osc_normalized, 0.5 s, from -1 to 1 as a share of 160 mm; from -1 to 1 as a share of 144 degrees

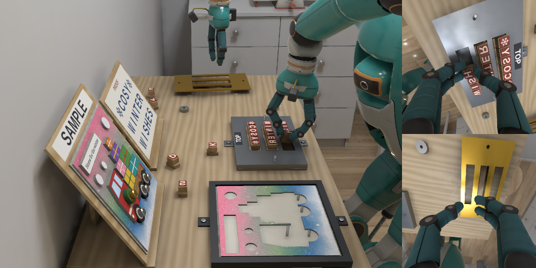R 469 -253 954, 1 0 -100, -1 -100 0, 20, tips 0 -19 146, 12 18 147, -12 18 147. L 387 89 894, 10 -1 -100, 84 -53 9, 15, tips 0 16 146, 12 -14 146, -12 -17 146. Base. Camera 759 965 1408, -17 -86 -49, -98 20 -1

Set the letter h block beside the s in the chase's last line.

[0.000, 0.000, 0.000, 0.000, 0.000, 0.000, 0.68, 0.000, 0.000, 0.000, 0.000, 0.000, 0.000, 0.000, 0.000, 0.000, 0.008, -0.016, -0.038, 0.006, 0.037, 0.000, 0.80, 0.000, 0.000, 0.000, 0.000, 0.000, 0.000, 0.000, 0.000, 0.000, 0.000, 0.000, 0.000]
